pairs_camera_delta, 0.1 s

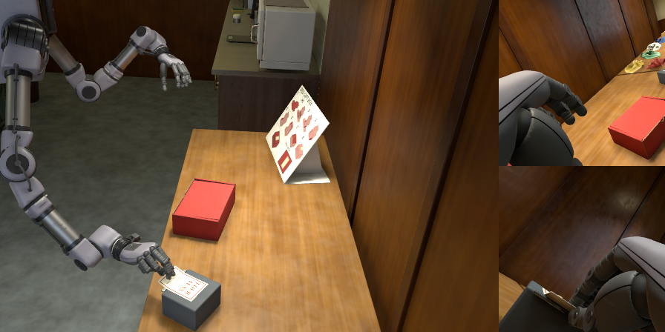R -220 294 1299, 68 73 -7, 53 -55 -64, 0, tips 15 42 124, 21 55 126, 5 55 125, -12 41 58, -27 38 53. L -298 -309 1852, 8 100 3, -74 4 67, 78, tips 15 0 125, 25 -93 125, 5 -93 125, -15 -93 122, -38 -93 107. Base. Camera 1763, 5 -87 -49

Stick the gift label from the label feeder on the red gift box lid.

R: position x=-9 y=-6 z=+3 rotation rx=+0.1 ry=-0.1 rz=+0.2 grip=+1 thumb thumb_x=+1 thumb_y=+9 thumb_z=-3 index index_x=-1 index_y=-7 index_z=-3 middle middle_x=+0 middle_y=-4 middle_z=-2 ring ring_x=+0 ring_y=+1 ring_z=-2 little little_x=+0 little_y=+1 little_z=-2 | L: position x=-1 y=+0 z=+1 grip=-1 thumb thumb_x=+0 thumb_y=+0 thumb_z=+0 middle middle_x=+0 middle_y=+0 middle_z=+0 ring ring_x=+0 ring_y=+0 ring_z=+0 little little_x=+0 little_y=+0 little_z=+0 | base forward=+0 left=+0 turn_left=+0.0
